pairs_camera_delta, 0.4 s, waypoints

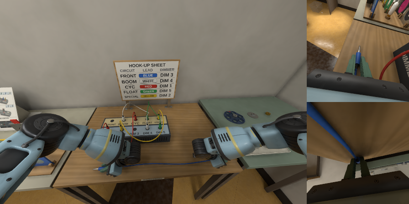R 383 311 560, 78 46 42, -7 -61 79, 15. L -254 338 524, -79 53 32, -8 -60 79, 15. Base. Camera 600, 0 -80 -60

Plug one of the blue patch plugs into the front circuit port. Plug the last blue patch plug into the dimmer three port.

R: position x=-92 y=-113 z=-53 rotation rx=+12.0 ry=-18.0 rz=+12.3 grip=-15 | L: position x=-8 y=-105 z=-21 rotation rx=+7.4 ry=+17.6 rz=-9.9 grip=-14 | base forward=+0 left=+0 turn_left=+0.0
